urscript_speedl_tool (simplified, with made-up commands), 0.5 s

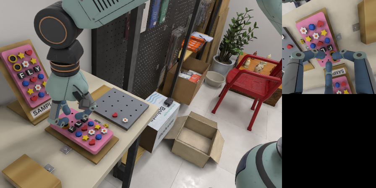R -133 395 378, 0 100 -1, -99 0 -16, 21, tips 0 -19 133, 15 9 132, -17 9 132. Base. Camera 464, 9 60 79, 99 -15 0

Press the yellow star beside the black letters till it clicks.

speedl(in_tool([-0.052, 0.013, -0.003, -0.01, -0.01, -0.54]), a=5)
rq_move(217)
set_thumb([0.000, 0.000, 0.000])
set_index([0.000, 0.000, 0.000])
set_middle([0.000, 0.000, 0.000])
set_base([0.000, 0.000, 0.000])
